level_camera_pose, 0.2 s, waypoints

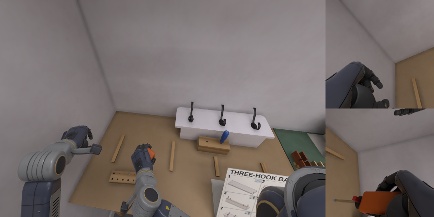R -67 584 280, 30 74 60, -65 -30 70, 35, tips 2 19 123, 22 67 124, 5 70 124, -12 63 121, -27 67 109. L -293 492 296, -5 97 26, 20 26 -94, 13, tips 15 -27 124, 15 -67 126, 6 -43 74, -10 -41 66, -22 -39 60. Base. Camera 1708, 0 71 70, 100 0 0
R483646320530574560435470570035t500500500i500500500m500500500r500500500l500500500 L427623324495597526520526406013t500500500i500500500m500500500r500500500l500500500 B500500500

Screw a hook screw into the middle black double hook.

R492637326536576554443472577020t506540486i499482494m500488495r500499499l500499500 L427623324495597526520526405014
